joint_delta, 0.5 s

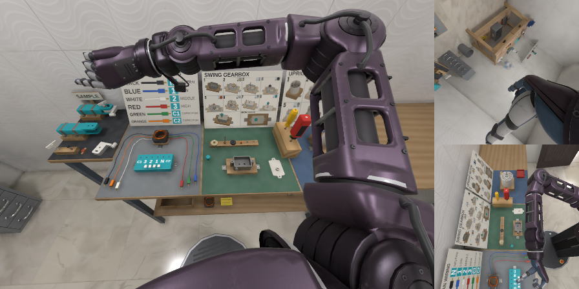R joints 114 31 -102 106 -22 5 43, 506 125 1294, 77 62 -13, -63 77 -7, 60, tips 13 -11 103, 13 88 104, 5 36 63, -9 34 56, -18 32 51. Torso joints 733. Base. Head -17 52. Camera 123 -23 1447, 59 -18 -79, -29 -96 0

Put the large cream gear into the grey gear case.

R267617618458986139498501t500500500i500501500m500500500r500500501l500500500 T497 B500500500
